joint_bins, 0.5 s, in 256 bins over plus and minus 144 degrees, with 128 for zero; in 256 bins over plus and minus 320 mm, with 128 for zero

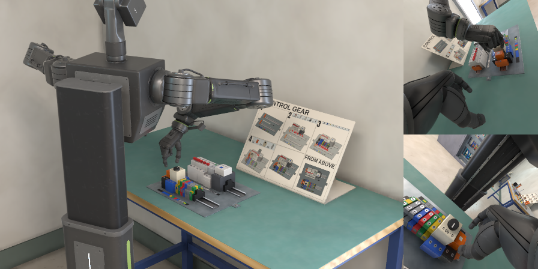R joints 78 38 -110 122 105 -63 -83, 258 -76 95, 0 0 -100, -92 38 0, 24, tips 13 15 105, 12 65 106, 6 37 54, -8 35 49, -18 34 44. L joints 95 61 -122 139 58 -35 18, 336 111 150, 0 0 -100, -35 94 0, 32, tips 13 -9 104, 13 -69 105, 5 -37 62, -8 -34 56, -18 -33 50. Torso joints 827. Base. Camera -1542 -1046 973, 85 40 -35, 42 -91 -1

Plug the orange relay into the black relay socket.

140 139 126 125 140 119 114 175 128 122 128 128 134 128 128 128 130 128 128 130 128 128 130 128 128 128 128 128 128 128 101 128 128 128 128 128 128 128 128 128 128 128 128 128 128 128 129 128 128 128
